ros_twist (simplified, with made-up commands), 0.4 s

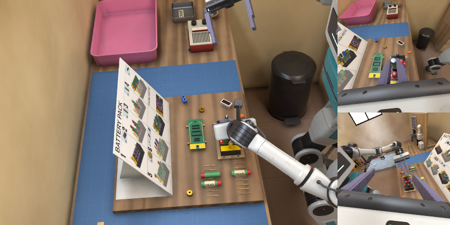R 456 -106 363, -12 90 -41, 90 -7 -42, 128. L 498 92 139, 11 -74 -67, -99 -15 0, 17. Base. Camera 606 1026 1266, 6 -66 -75, -100 1 -9

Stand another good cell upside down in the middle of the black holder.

right_twist: {linear: {x: 0.000, y: 0.000, z: 0.000}, angular: {x: 0.00, y: 0.00, z: 0.00}}
right_gripper: {position: 0.128}
left_twist: {linear: {x: 0.001, y: 0.001, z: -0.017}, angular: {x: 0.00, y: 0.00, z: 0.01}}
left_gripper: {position: 0.000}
cmd_vel: {linear: {x: 0.000, y: 0.000}, angular: {z: 0.000}}
